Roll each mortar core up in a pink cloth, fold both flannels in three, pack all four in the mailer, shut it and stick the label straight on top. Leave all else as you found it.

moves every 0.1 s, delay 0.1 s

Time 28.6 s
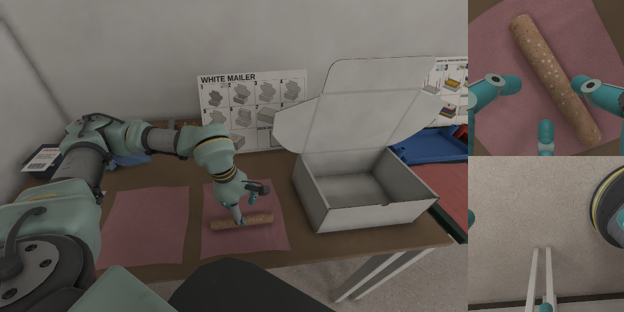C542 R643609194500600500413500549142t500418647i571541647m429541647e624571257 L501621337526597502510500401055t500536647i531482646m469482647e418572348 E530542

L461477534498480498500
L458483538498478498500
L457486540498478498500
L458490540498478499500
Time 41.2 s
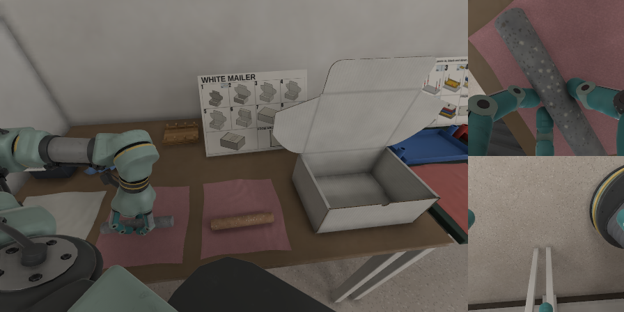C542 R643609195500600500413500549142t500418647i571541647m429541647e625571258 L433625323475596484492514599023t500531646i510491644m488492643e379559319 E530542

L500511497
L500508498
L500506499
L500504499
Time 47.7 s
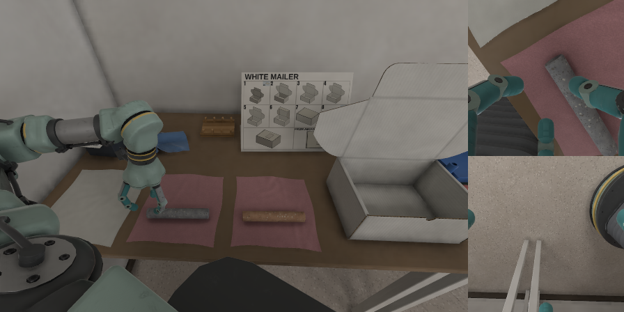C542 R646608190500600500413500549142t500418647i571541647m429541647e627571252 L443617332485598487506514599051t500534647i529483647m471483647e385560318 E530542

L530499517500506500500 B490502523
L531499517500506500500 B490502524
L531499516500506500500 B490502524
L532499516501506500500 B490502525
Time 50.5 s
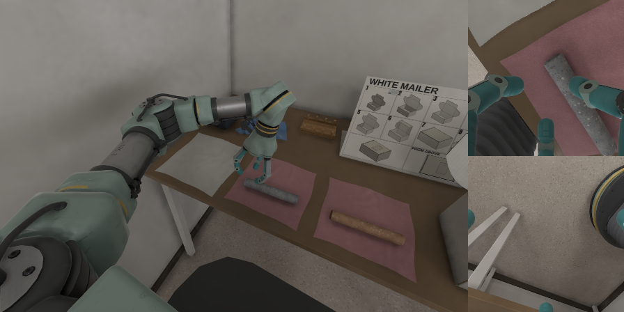C542 R642607187500600500414500551142t500418647i571541647m429541647e624569250 L512615360481598494548514586051t500534647i529483647m471483647e454563351 E530542

L506499500500502499500 B498500505
L504499500 B499500503
L502499500500501500500
L501499500
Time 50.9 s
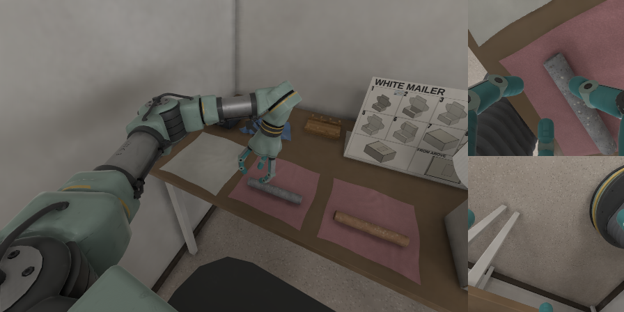C542 R642608187500600500414500551142t500418647i571541647m429541647e624570250 L515616359481598495550514585051t500534647i529483647m471483647e457565350 E530542

hold
hold
hold
E492502
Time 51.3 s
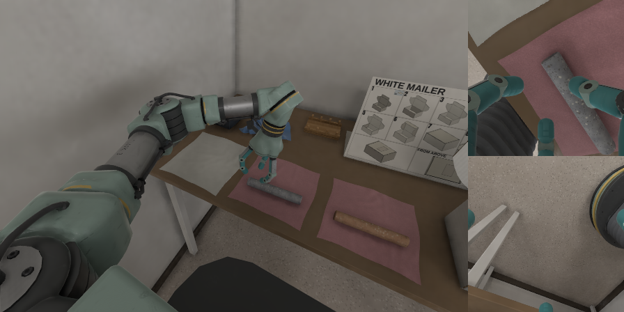C542 R642609187500600500414500551142t500418647i571541647m429541647e624570250 L516616359481598495550514585051t500534647i529483647m471483647e457564350 E530542

E468508
E436517
E409524
E401527
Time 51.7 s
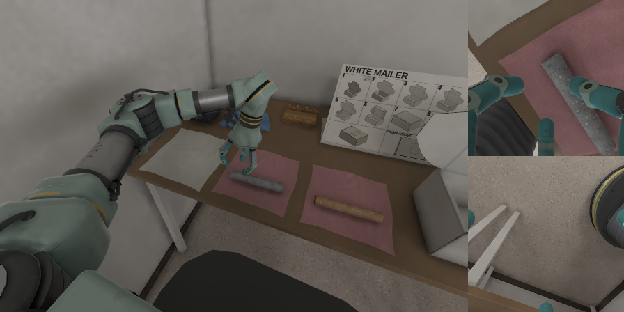C544 R650608205500600500409500541142t500418647i571541647m429541647e625570266 L506616363481598493540514590051t500534647i529483647m471483647e449564347 E521544

E414523
E444515
hold
hold
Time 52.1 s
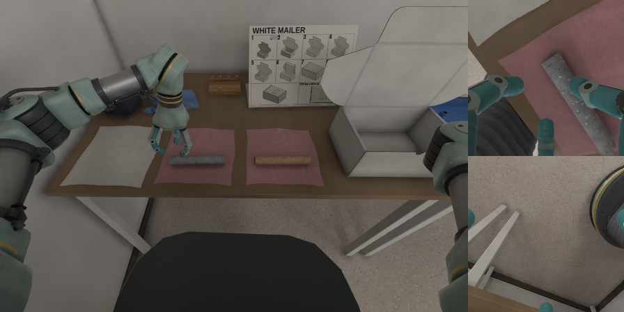C550 R649605256500600500400500504142t500418647i571541647m429541647e603567303 L456613349485598487504514599051t500534647i529483647m471483647e409561314 E501550

hold
hold
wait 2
R499495490497499499500t500504500i497498500m503498500 Lt500495500i496502500m504502500
R500492481493498497500t500512500i490494500m510494500 Li495503500
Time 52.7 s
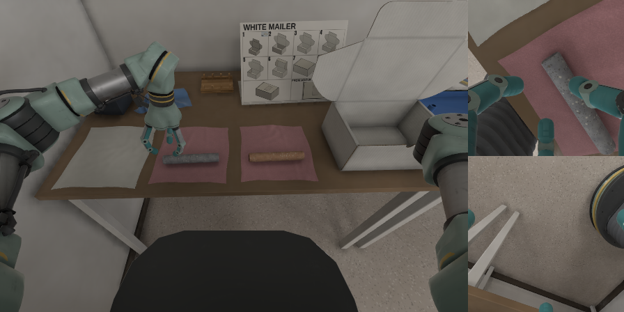C550 R647605262500600500400500500142t500418647i571541647m429541647e600567307 L451613347486598486500514599051t500534647i529483647m471483647e406561310 E500550

R502488471487497495500i490494500m510494500 Lt500499500i498501500m501501500
R504486467483495494500t500509499i491495499m509495499 Lt500495499i493504498m506504498
R504483467480494494500t500506500i491495500m509495500 Lt500498500i499501500m502501500
R503481469479494494500t500505500i490495500m510495500 Lt500496499i496502499m504502499
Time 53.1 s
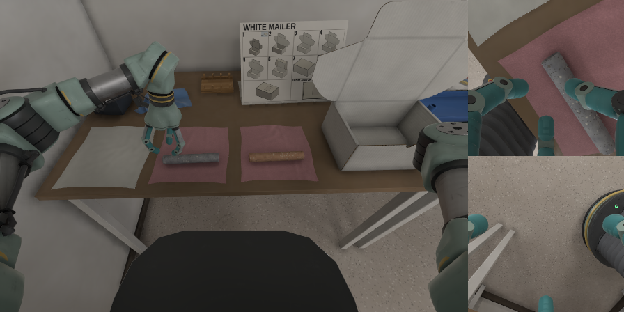C550 R649601252506599484400505495119t500432647i558534647m442534647e601570306 L451613347486598486500514599039t500528646i523487646m476486646e406561310 E500550

R502479471478494495500t500506500i490494500m510494500 Lt500501500i502499500m499499501
R502478473478494495500t500507500i490494500m510494500 Li501499500
R501477476478493495500t500508500i490494500m510494500e496530490
R501476479478493495500t500508500i490494500m510494500e495530490
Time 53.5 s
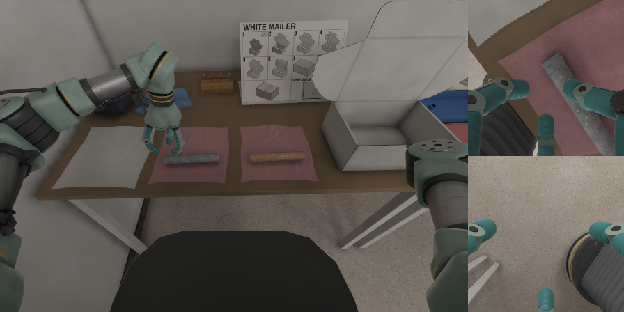C550 R650594241514590460401509486095t500440647i546527647m454527647e600579303 L451613348486598486500514599039t500528646i524486646m476486646e406561310 E500550

R500475482478493496500t500508500i490494500m510494500e494528490
R499474485479494497500t500508500i490494500m510494500e494527490
R498474488479494497500t500509500i489494500m511494500
R497474490478493497500t500511500i489494500m511494500
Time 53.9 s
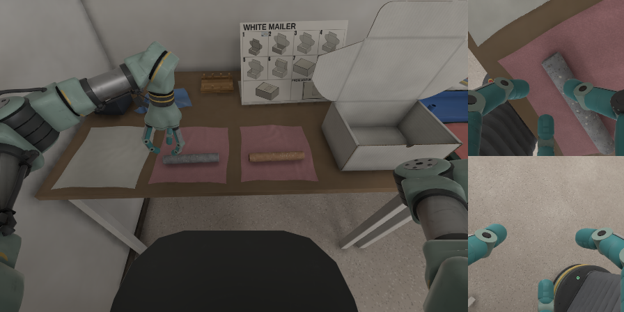C550 R651585235522576439403508475070t500450647i534520647m466520647e599589300 L451613348486598486500514599039t500528646i524486646m476486647e406561310 E500550

R496474492478493498500t500512500i495497500m505497500
R496473494478494498500t500512500i495497500m505497500
R495473497478494498500t500512500
R494474499478494498500t500503499i494496498m506496498
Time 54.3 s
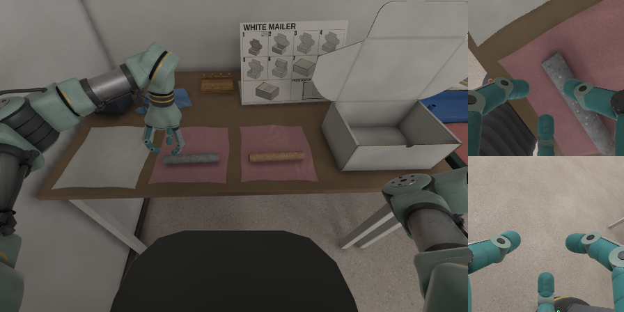C550 R650575232530557423406503466047t500465647i526515647m474515647e597598296 L451613348486598486500514599039t500528646i524486646m476486647e406561310 E500550

R493474501478494499500t500508497i487492495m513492495
R492475503478495499500t500502499i498499499m502499499
R492475506478495499500t500507499i495497498m505497498
R491476508478495499500t500500502i507504503m493504503e492525482
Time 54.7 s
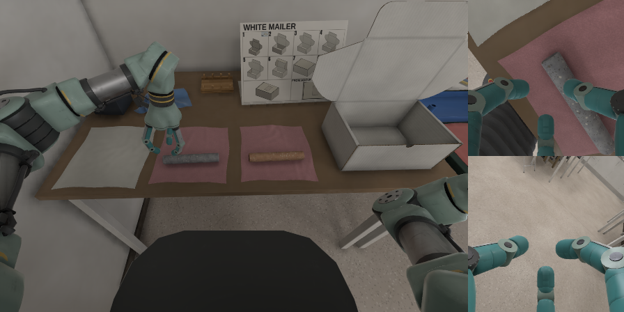C550 R648566232536534413409494459030t500472645i518510644m482510644e594606291 L451613348486598486500514599039t500528646i524486646m476486647e406561310 E500550

R490476509477495499500
R489477511477496499500
R488478513477496499500
R488479515478496499500i501501500m499501500
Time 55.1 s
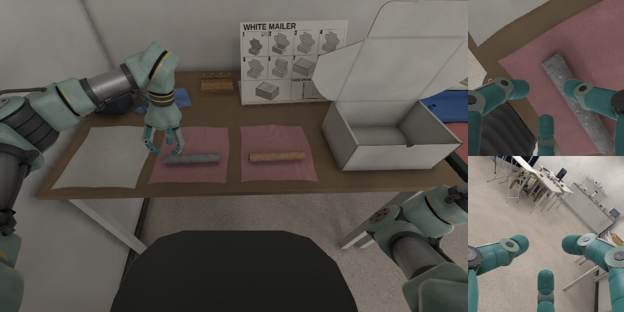C550 R645557236542509410411484457039t500472647i524513647m477513647e592614284 L451612347486598486500514599039t500528646i524486646m476486647e406561310 E500550

R487479516478497499500
R486480517478497498500
R484481519477497498500
R483482521477497498500e493518476
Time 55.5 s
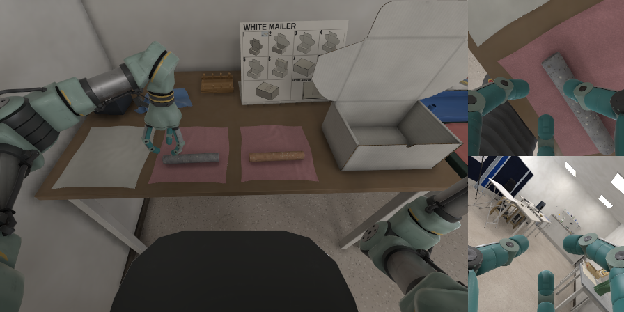C550 R640549243546484413413473459040t500472647i524514647m476514647e589621278 L451612348486598486500514599039t500528646i524486646m476486647e406561310 E500550

R482482523477498497500e495516476
R481483524478498496500e496514477
R480484526478498496500e496513478
R479485528478498496500
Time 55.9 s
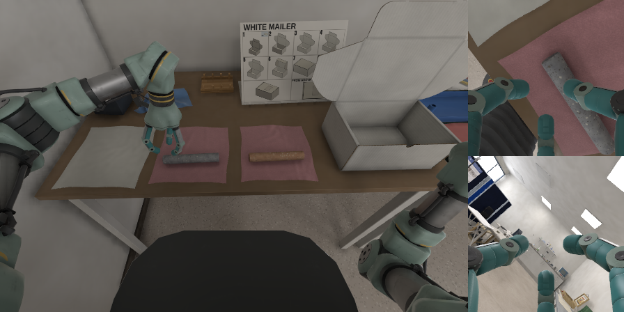C550 R634543251547459422413466465040t500472647i524514647m476514647e586627269 L451613348486598486500514599039t500528646i524486646m476486647e406561310 E500550

R478485529478498495500
R477486530478498494500
R475487532478497494500
R474489533478497493500
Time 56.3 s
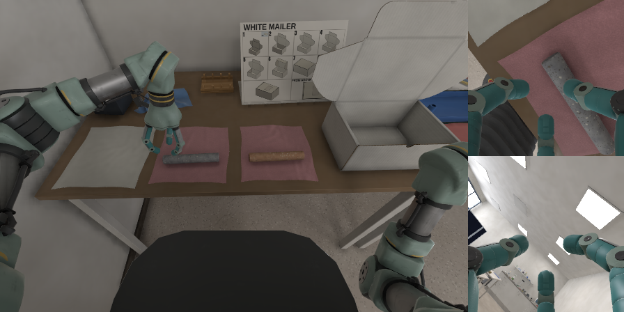C550 R626537263546437438412462472040t500472647i524514647m476514647e585631262 L451613348486598486500514599039t500528646i524486646m476486647e406561310 E500550

R472490534478497492500e504505479
R471491535479497491500e507504480
R469492536479496491500e508502482
R468493537480496490500
